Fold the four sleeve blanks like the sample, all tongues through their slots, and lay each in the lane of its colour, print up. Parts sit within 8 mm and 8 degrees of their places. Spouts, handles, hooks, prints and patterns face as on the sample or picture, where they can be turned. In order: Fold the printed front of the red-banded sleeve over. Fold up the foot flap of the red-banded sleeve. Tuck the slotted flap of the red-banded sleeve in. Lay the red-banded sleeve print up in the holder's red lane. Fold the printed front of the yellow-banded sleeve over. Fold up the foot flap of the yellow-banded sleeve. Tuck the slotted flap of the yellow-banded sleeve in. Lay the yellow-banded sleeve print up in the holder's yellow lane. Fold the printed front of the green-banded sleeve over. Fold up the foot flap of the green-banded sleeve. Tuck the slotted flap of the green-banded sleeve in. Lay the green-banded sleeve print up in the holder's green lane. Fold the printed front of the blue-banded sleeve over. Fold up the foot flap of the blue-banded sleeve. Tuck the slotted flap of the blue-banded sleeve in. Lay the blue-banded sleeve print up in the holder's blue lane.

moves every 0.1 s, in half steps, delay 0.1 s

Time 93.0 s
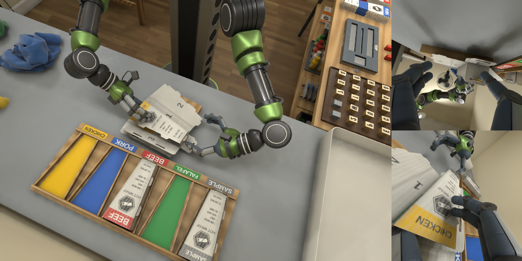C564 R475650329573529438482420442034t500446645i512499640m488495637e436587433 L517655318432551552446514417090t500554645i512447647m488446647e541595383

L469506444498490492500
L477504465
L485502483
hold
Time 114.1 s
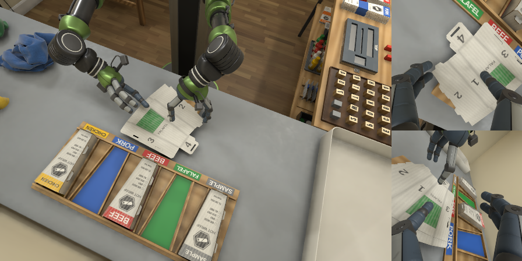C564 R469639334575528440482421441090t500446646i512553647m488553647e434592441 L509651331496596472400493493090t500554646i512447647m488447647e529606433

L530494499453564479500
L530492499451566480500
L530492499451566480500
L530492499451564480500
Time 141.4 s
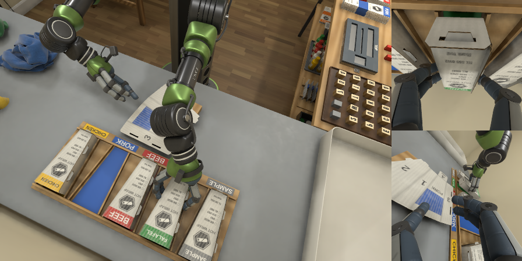C564 R458639341569529433476423442044t500438645i512500640m488500641e432598453 L498654268473583450589501455060t500542645i512464646m488464647e519598387

Rt500504500i500546506m500546506 L498534504m500518496
Ri500533503 L497526502
Rt500494500i500520499m500520499 L499514503
hold
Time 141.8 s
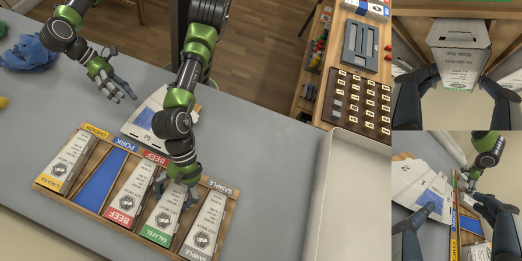C564 R458639341569529433476423442077t500448645i512543648m488543648e432598453 L497659268473582450589502454060t500542645i512464646m488464647e518597387

hold
hold
Ri500501500
R500500504 Lt500485498i500513498m500514497
R498510513500496500500 Lt500495500i500504500m500505500
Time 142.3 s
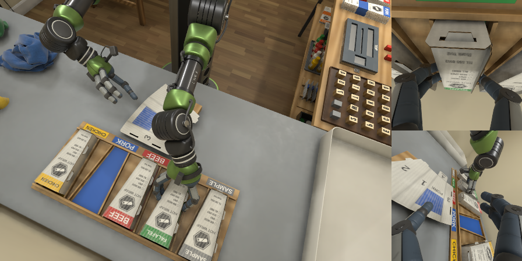C564 R458639341569529433476422442090t500445645i512553646m488552647e432598453 L497660268473582450589502454060t500542645i512464646m488465646e518597387

R496526525498494501500 L501496502t500501500i500499500m500499500
R495544535498490501500 Lt500502500i500498500m500498500
R497558539498490501500 L501494502t500503500i500497500m500497500
R505560525 L501494502t500504500i500496500m500496500
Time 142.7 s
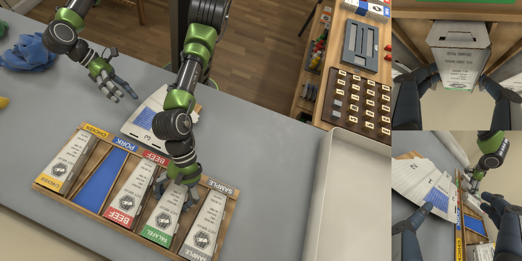C564 R457644345571529436478422441090t500445646i512553646m488552647e432598454 L497660268473582450589502454065t500545645i512462646m488462647e518597387

R512554509498496501500 L501490502t500512500i500486500m500485500
R522534494 L501474502t500510500i500486500
R525516488 L501454502t500506500
R529504486500500500500 L504426507499500503500
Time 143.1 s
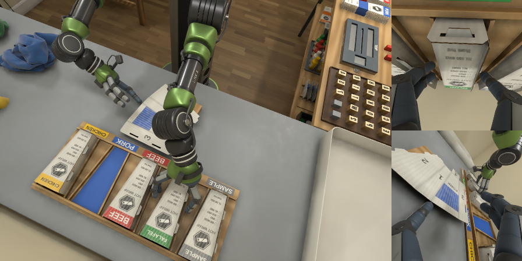C564 R460653346573528438480422441090t500445646i512553646m488552647e432598453 L498658268473582450589502454087t500554645i512450647m488450647e519597387

R529498486 L510412517502496508500
R527498487 L529426550511488526500
R522496490 L550452585519480544500
R509486495 L564476609524476558500
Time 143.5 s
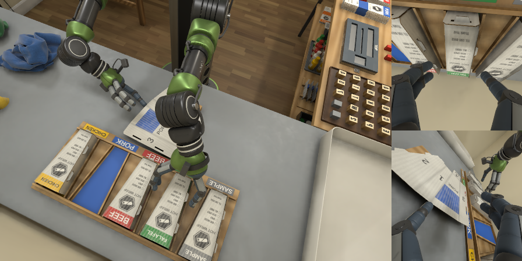C564 R465653343573528438480422441090t500445646i512553646m488552647e433597450 L500645272468581451590511458090t500555645i512448647m488448647e520599390

R495470496 L567484618527476563500
R492448486 L566488621527476565500
R497436472 L566492624528478567500
R509436460 L564496625526478568500
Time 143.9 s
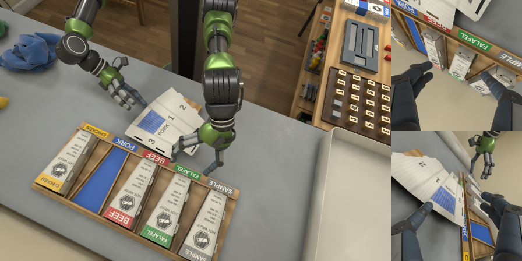C564 R465648341573528438480422441090t500445646i512553646m488552647e433597449 L511642292446572457584548475090t500555645i512448646m488447647e528604405

R517450462 L563498623526478568500
R515470475 L556498615521478564500
R510484489 L549498603517480557500
L537498583513484546500
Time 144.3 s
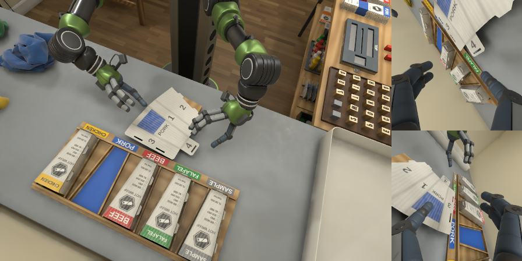C564 R467640335573529438480422441090t500445646i512553646m488552647e433594444 L521642313427553457560579494090t500555645i512447646m488447647e530606420

L526498564509488534500
L524500560508490533500
L528500567508488537500
L532502574509484539500
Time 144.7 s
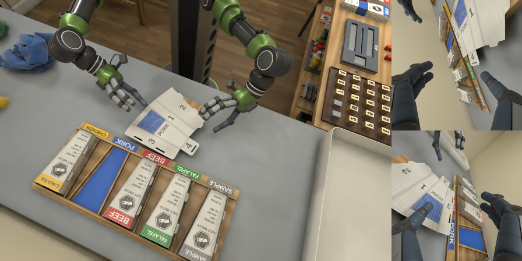C564 R467640335573528438480422441090t500445646i512553646m488552647e433594444 L526641324420537453541591503090t500555645i512448646m488447647e528606428

L531500572509484539500
R499498503 L521498555506488529500
L511498535503494517500
hold
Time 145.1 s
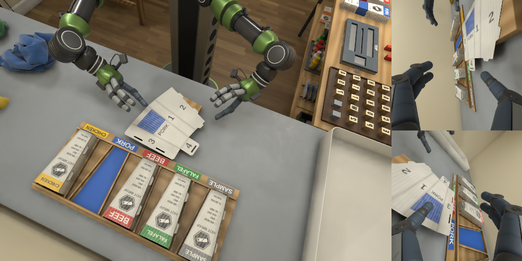C564 R467640335573528438480422441090t500445646i512553646m488552647e433594444 L530641335418522447521597509090t500555645i512448646m488447647e523606433

L501500506501500502500
hold
hold
R508508498500502500500 L494516497503500501500
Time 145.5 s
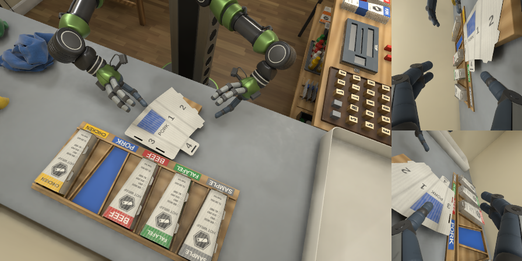C564 R467640335573528438480422441090t500445646i512553646m488552647e433594444 L531641336418521447519598510090t500555645i512448646m488447647e523606433

R518520492 L486536492507502500500
R529534483500504500500 L479558487513504499500
R535542477498506501500 L475564485516504500500
R532544479498506501500 L470554488514502501500
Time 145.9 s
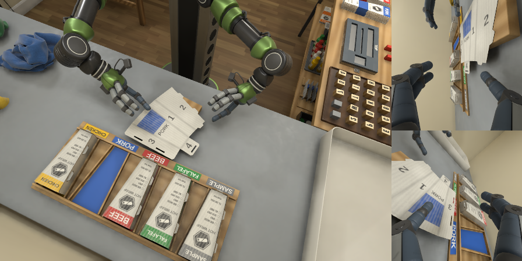C564 R470643333572528437479422441090t500445646i512553646m488552647e434593442 L528648334417524449519597515090t500555645i512448646m488447647e524606432

R526538485 L468532493511502503500
R515528494500504500500 L471512498506500503500
R508518498 L476502502505500504500
R501510502 L486492504505496504500
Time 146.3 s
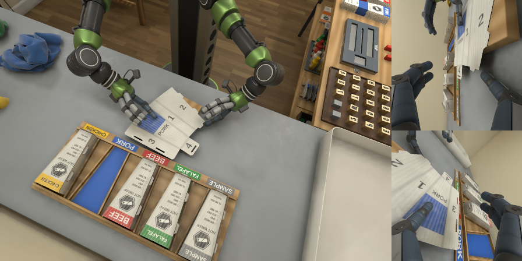C564 R475650330570528435478421442090t500445646i512553646m488552647e436590437 L523654332416525452517596521090t500555645i512448646m488447647e526606430

L495480503504492507500
R499504503 L503466501507486512500
L502456499510480517500
L497448495515474521500
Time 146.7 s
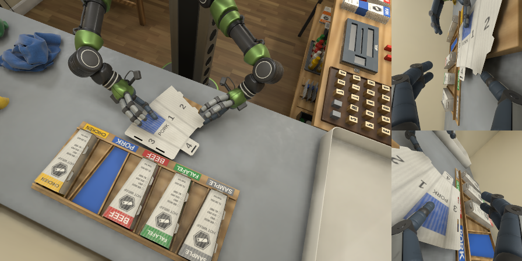C564 R475651330570528434477422442087t500448646i512553646m488552647e436589437 L523650332418523448511596525090t500555645i512448646m488447647e525606431

Rt500496499 L488446491520472526500
Rt500495499 L481448491523472528500
Rt500494499 L475452489524472530500t500499501
Rt500493499 L470460488526474529500
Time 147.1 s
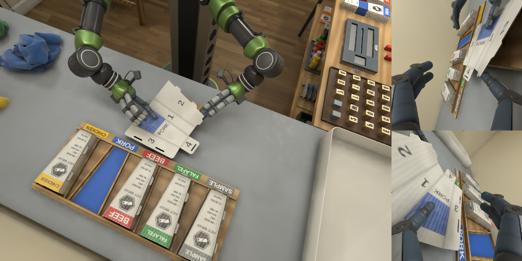C564 R475651330570528434477422442086t500449645i512553646m488552647e436589436 L521641331424518437492593536090t500555645i512448646m488447647e524606434

L467466487528476528500
Rt500492500 L465474488531478526500t500498500
Rt500492500 L463480489535480524500
Rt500492500 L462486490536480523500
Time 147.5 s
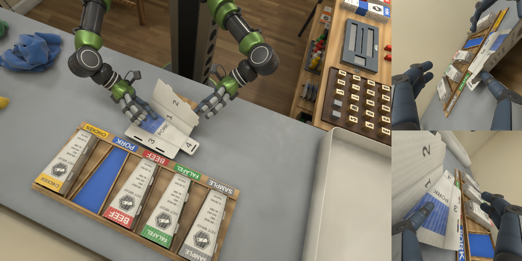C564 R475651330570528434477422442087t500448645i512553646m488552647e436589436 L515636328431518430472582549089t500554646i512448646m488447647e523605437

Rt500492499 L462490490537480520500
L463494492539480519500
Rt500492499 L463496492538480517500
L460500491540480516500t500501500
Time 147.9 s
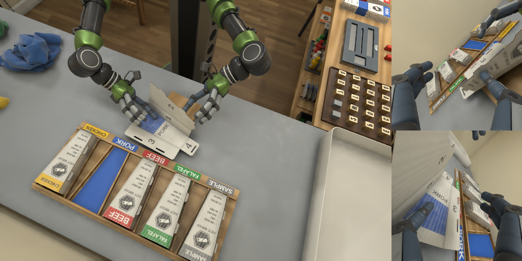C564 R475651330570528434477422442088t500447646i512553646m488552647e436589436 L509635326437527427456565562088t500553646i512448646m488447647e524605437

L460502491539480514500
Rt500491498 L462506490540478513500
L463508489539478512500
L463512489539476512500
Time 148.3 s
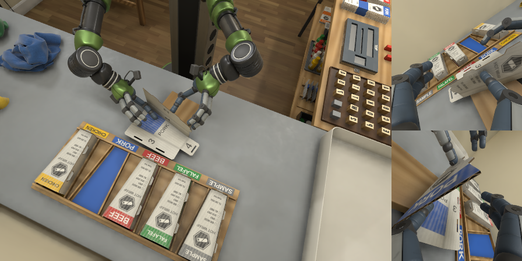C564 R475650329570528434477422442089t500447646i512553646m488552647e436589436 L503636324444539427443546568089t500554646i512448646m488447647e526606437

L465516488538476510500
L470522485539476507500
L477526481538474506500t500501500
L488530479538474506500
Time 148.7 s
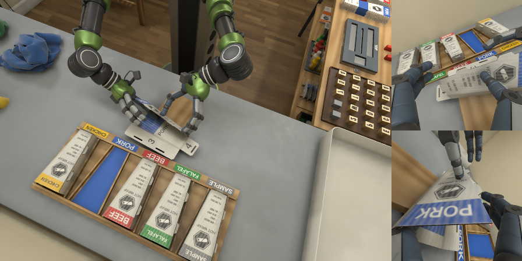C564 R475650329570528434477421442089t500446645i512553646m488552647e436589436 L497639321451553431431526568089t500554646i512448646m488447647e527606435

L496536481539472503500
L507538484539472503500
L513538490536472502500
L518532494533474504500
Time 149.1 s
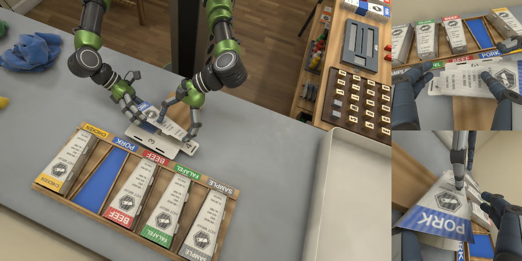C564 R475650329570528434477422442089t500446645i512553646m488552647e436589436 L497646318460567437420509560090t500555646i512448646m488447647e528606429

L517526497527478503500
L513516499517486502500
Rt500491499 Lt500499500
hold
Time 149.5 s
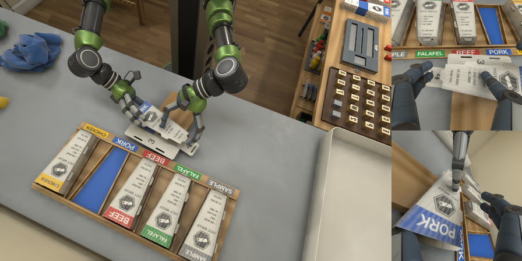C564 R475650329570528434477422442089t500446645i512553646m488552647e436589436 L500650317466575444414499551091t500555646i512448646m488447647e528606426

hold
Ri500491500m500490500 Lt500498500
Ri500486500m500486500
Ri500488501m500486500 L499498503500500500500
Ri500486499m500486499
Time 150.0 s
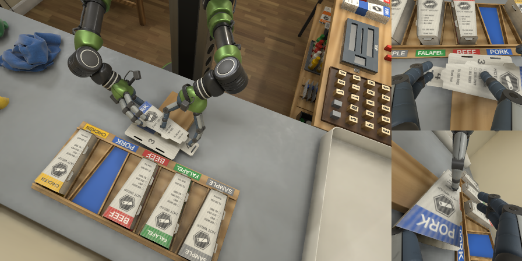C564 R475650329570528434477422442080t500446646i512544646m488543647e436589436 L500651317466575444414499551090t500554645i512448646m488447647e528606426

Ri500487499m500487499
Ri500487499m500488499
Ri500489499m500490499
Ri500490499m500490499
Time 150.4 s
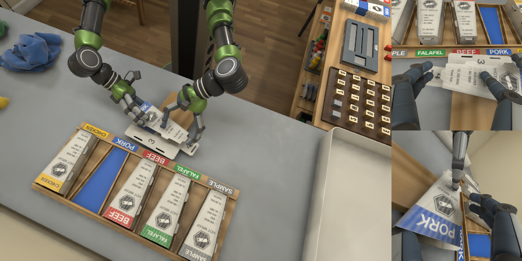C564 R475650329570528434477422442066t500446646i512530646m488529646e436589436 L500650317466576444414499551089t500554645i512448646m488447647e528606426

Ri500490499m500491499
Ri500491499m500491499
Ri500491499m500491499
Ri500491499m500491499
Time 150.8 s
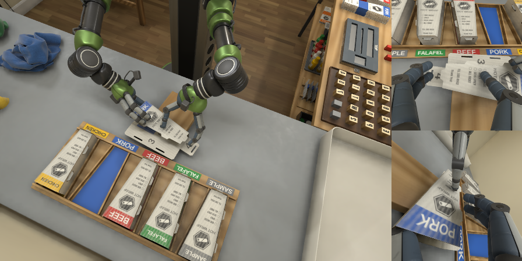C564 R475650329570528434477422442056t500446646i512519645m488519645e436589436 L500650317466576444414499551089t500554645i512448646m488447647e528606426

Ri500491499m500491499
Ri500491498m500491498 L503500501502498499500
Ri500491498m500491498 L511498498510492501500
Ri500490497m500491497 L520498498518484503500
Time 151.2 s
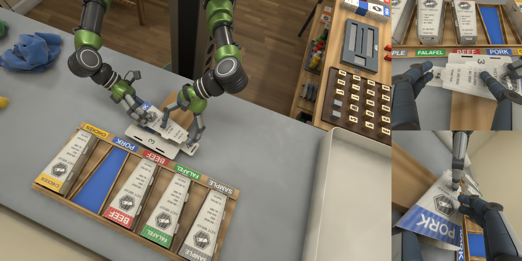C564 R475650329570528434477422442046t500446646i512509643m488509643e436589436 L500651317467576444413499550089t500554645i512448646m488447647e528606426

Ri500491498m500492498 L527496495529476506500
Ri500494498m500492497 L532496495535472508500
Rm500491497 L535496496536470507500t500501500
Rm500491496 L536496495536470507500
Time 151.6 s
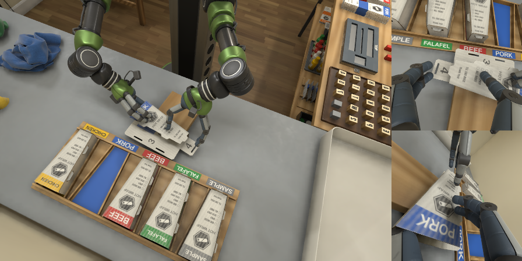C564 R475650329570528434477422442037t500446646i512500641m488501641e436589436 L505650317471583453408488537089t500553645i512448646m488447647e529606423

Rm500491496 L537500497536470507500
Rm500494497 L541500495536470507500
Rm500498499 L541502495536470507500
L543502494535468505500
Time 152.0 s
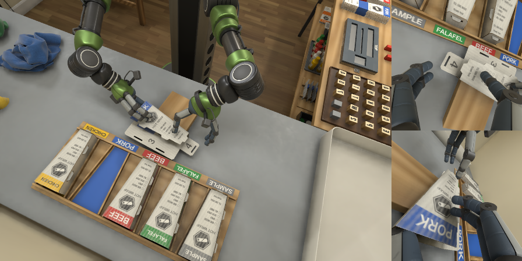C564 R475650329570528434477421443034t500446646i512499640m488494638e436589436 L512651316474591467404478516089t500554646i512448646m488447647e530606417

L541502495535468505500
L540502493535468505500
L538504494536470507500
L537506492537470504500
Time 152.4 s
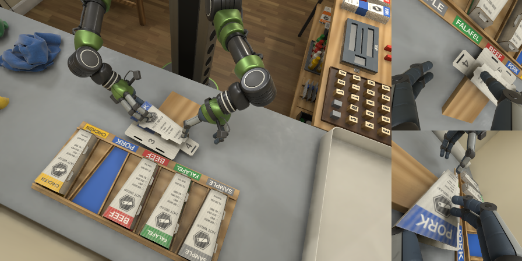C564 R475650329570528434477421443034t500446646i512499640m488494639e436589436 L519652315475595483404474493089t500554646i512448646m488447647e531605411

L535508493537470504500
L533510492537470504500
L530514492537470504500
L529516490537470504500
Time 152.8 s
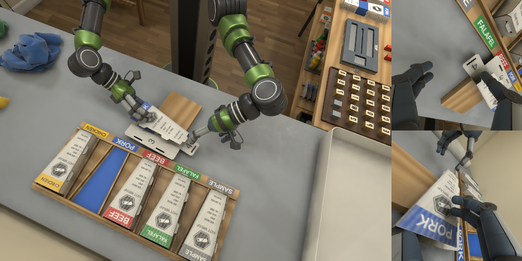C564 R475650329570528434477421443034t500446646i512499640m488494639e436589436 L525653314474596500408475470089t500554646i512448646m488447647e534604404

L526514489536470502500
L526514489537470504500
L522514494539472503500
L517516497539472503500
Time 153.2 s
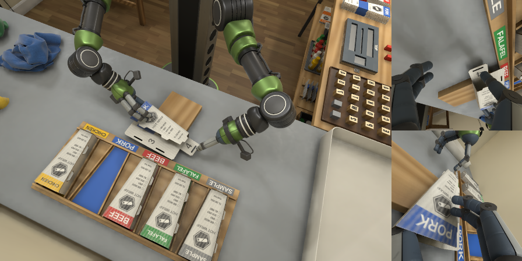C564 R475650329570528434477421443034t500446646i512499640m488494639e436589436 L529656312470594516416482449089t500554646i512448646m488447647e537601396

L507520500539472503500
L499522505537472504500
L493524511537472504500
L489524513538472506500
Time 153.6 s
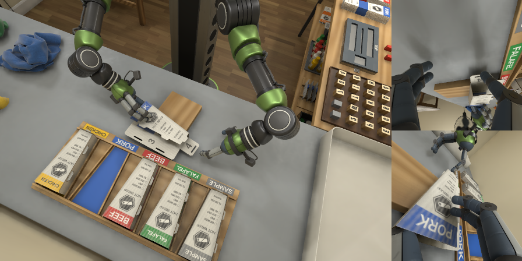C564 R475650329570528434477421443034t500446646i512499640m488494639e436589437 L530660313463587532426494433089t500554646i512448646m488447647e539598389

L488524512537474504500
L489520509533478504500
L491514508523484503500
L494508506513490502500
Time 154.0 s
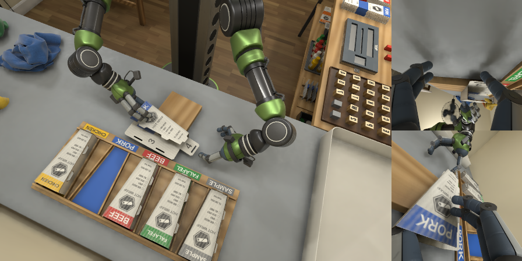C564 R475650329570528434477421443034t500446646i512499640m488494639e436589437 L528664314455578544437507423089t500554646i512448646m488447647e541596384

hold
hold
hold
R501504506499498503500 L492498507506496503500
R501504506499498505500 L485498511513492506500
